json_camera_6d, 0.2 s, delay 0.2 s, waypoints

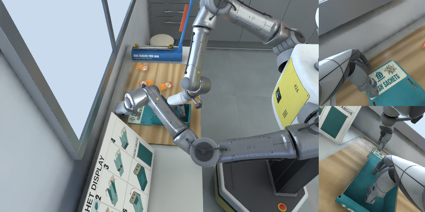R 68 53 1145, 0 69 73, -100 -6 5, 27, tips 15 21 122, 16 81 124, 7 47 80, -11 43 71. L -143 42 1149, 25 45 86, 95 8 -32, 27, tips 15 -21 122, 17 -81 123, 7 -47 80, -11 -43 72. Base. Camera 932, -3 -65 -76
{"right": {"position": [0.068, 0.053, 1.145], "rotation": [-0.081, 0.725, -0.683, -0.997, -0.062, 0.053], "gripper": 0.027, "thumb": [0.015, 0.021, 0.122], "index": [0.016, 0.081, 0.124], "middle": [0.007, 0.047, 0.080], "ring": [-0.011, 0.043, 0.071]}, "left": {"position": [-0.143, 0.042, 1.149], "rotation": [0.208, -0.890, 0.406, 0.945, 0.077, -0.316], "gripper": 0.027, "thumb": [0.015, -0.021, 0.122], "index": [0.017, -0.081, 0.123], "middle": [0.007, -0.047, 0.080], "ring": [-0.011, -0.043, 0.072]}, "base": [0.000, 0.000, 0.000]}

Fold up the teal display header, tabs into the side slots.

{"right": {"position": [0.067, 0.060, 1.152], "rotation": [-0.082, 0.728, -0.681, -0.997, -0.058, 0.058], "gripper": 0.027, "thumb": [0.014, 0.021, 0.122], "index": [0.016, 0.081, 0.124], "middle": [0.007, 0.047, 0.080], "ring": [-0.011, 0.044, 0.071]}, "left": {"position": [-0.142, 0.054, 1.160], "rotation": [0.209, -0.890, 0.406, 0.945, 0.077, -0.317], "gripper": 0.027, "thumb": [0.014, -0.020, 0.122], "index": [0.017, -0.080, 0.123], "middle": [0.007, -0.047, 0.080], "ring": [-0.011, -0.043, 0.070]}, "base": [0.000, 0.000, 0.000]}
